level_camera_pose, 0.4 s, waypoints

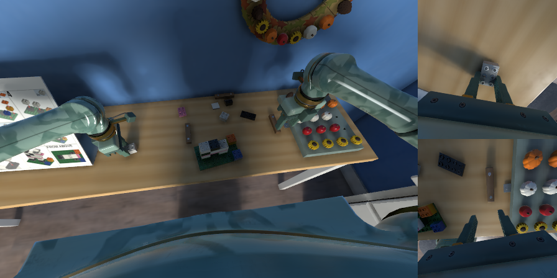R 268 437 293, 0 100 0, 96 0 28, 46. L -308 508 230, 1 100 0, 37 0 -93, 30. Base. Camera 529, 0 88 47, 100 0 0
R567609323500600500596500528046 L423627307501600500537500407030 B500500500

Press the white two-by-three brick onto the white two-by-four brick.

L423623308501600500537500407021
